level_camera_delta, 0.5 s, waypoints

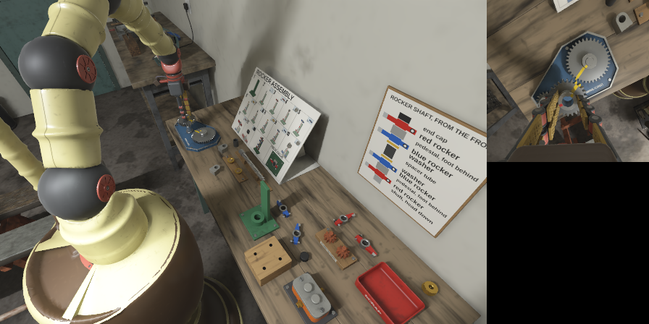R -311 645 977, -1 100 0, 2 0 -100, 36. Base. Camera 750, -5 70 71, 100 7 0

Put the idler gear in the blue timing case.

R500509501500501500488 B500500500
